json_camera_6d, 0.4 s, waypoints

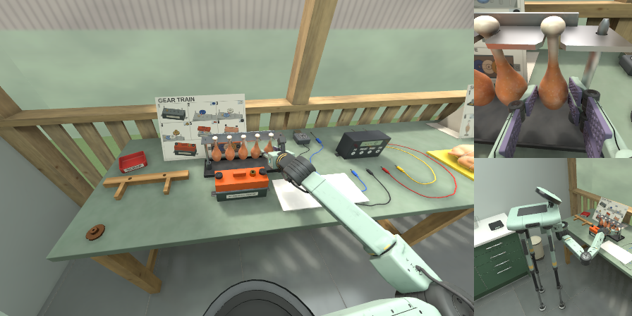R 143 -26 704, -17 -26 95, 98 -11 15, 47. Base. Head 18 40. Camera 1320, 0 -77 -64
{"arm": {"position": [0.143, -0.026, 0.704], "rotation": [-0.062, -0.959, -0.276, 0.984, -0.106, 0.146], "gripper": 0.047}, "base": [0.000, 0.000, 0.000], "head": [0.307, 0.698]}

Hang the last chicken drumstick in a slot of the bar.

{"arm": {"position": [0.151, -0.014, 0.659], "rotation": [-0.071, -0.959, -0.274, 0.984, -0.113, 0.140], "gripper": 0.047}, "base": [0.000, 0.000, 0.000], "head": [0.307, 0.698]}
